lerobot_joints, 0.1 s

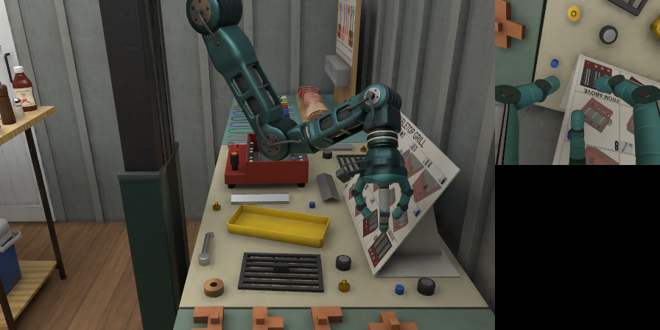R joints 29 25 100 -36 -102 -123, 447 -264 158, 9 1 -100, 16 99 2, 49, tips 0 -33 153, 28 16 152, -28 16 152. Torso joints 792. Base. Camera 221 -1084 627, -6 92 -39, 100 6 -3
{"j1.pos": 28.7, "j2.pos": 24.5, "j3.pos": 99.8, "j4.pos": -35.5, "j5.pos": -102.5, "j6.pos": -122.7, "grip.pos": 33, "thumb_x.pos": 0.0, "thumb_y.pos": -33.5, "thumb_z.pos": 152.6, "index_x.pos": 28.3, "index_y.pos": 16.4, "index_z.pos": 152.1, "middle_x.pos": -28.4, "middle_y.pos": 16.4, "middle_z.pos": 152.1, "t1.pos": 791.9, "forward.pos": 0.0, "left.pos": 0.0, "turn_left.pos": 0.0}

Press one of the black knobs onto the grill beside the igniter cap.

{"j1.pos": 33.1, "j2.pos": 32.2, "j3.pos": 86.9, "j4.pos": -30.5, "j5.pos": -94.8, "j6.pos": -124.6, "grip.pos": 35, "thumb_x.pos": 0.0, "thumb_y.pos": -34.4, "thumb_z.pos": 152.5, "index_x.pos": 29.8, "index_y.pos": 16.6, "index_z.pos": 152.0, "middle_x.pos": -29.9, "middle_y.pos": 16.7, "middle_z.pos": 152.0, "t1.pos": 791.9, "forward.pos": 0.0, "left.pos": 0.0, "turn_left.pos": 0.0}
